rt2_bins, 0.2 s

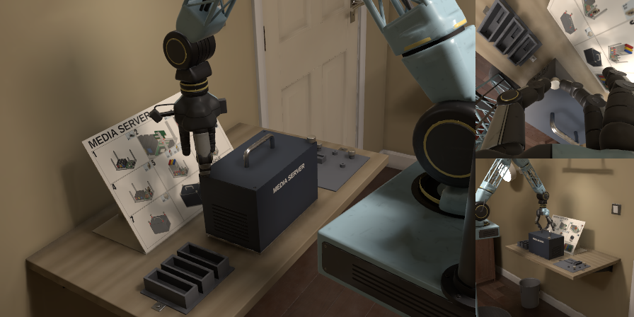R 631 73 198, 0 0 -100, 83 -56 0, 14, tips 0 -19 175, 30 96 176, 0 18 177, -30 95 177. Base. Camera -271 776 796, 66 -59 -46, -70 -71 -8

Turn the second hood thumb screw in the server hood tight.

0 128 128 128 128 128 90 255 128 128 128 128 127 128 128 128 128 128 128 128 128 128 128
